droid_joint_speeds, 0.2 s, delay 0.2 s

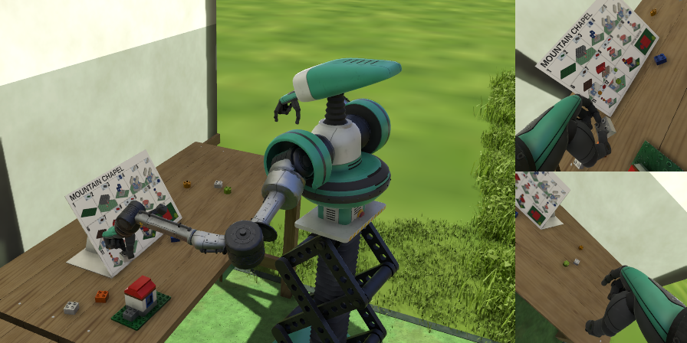R joints 23 60 13 117 75 -94 0, 440 -349 1093, 0 0 -100, 92 39 0, 49, tips 15 3 124, 15 91 125, 7 44 74, -10 40 66, -22 39 59. L joints -30 64 39 95 86 -60 -30, 403 545 911, 0 0 -100, -97 24 0, 8, tips 17 -31 106, 18 -62 108, 6 -45 64, -10 -41 57, -22 -41 52. Torso joints 282. Base. Camera -656 1312 1798, 54 -72 -43, -79 -61 3

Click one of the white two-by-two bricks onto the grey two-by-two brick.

[-0.01, 0.00, 0.01, 0.00, 0.00, 0.00, 0.00, 0.49, 0.000, 0.000, 0.000, 0.000, 0.000, 0.000, 0.000, 0.000, 0.000, 0.000, 0.000, 0.000, 0.000, 0.000, 0.000, -0.22, -0.31, 0.54, -0.21, -0.18, -0.15, -0.06, 1.00, 0.000, 0.000, 0.000, 0.000, 0.000, 0.000, 0.000, 0.000, 0.000, 0.000, 0.000, 0.000, 0.000, 0.000, 0.000, 0.001, 0.000, 0.000, 0.00]
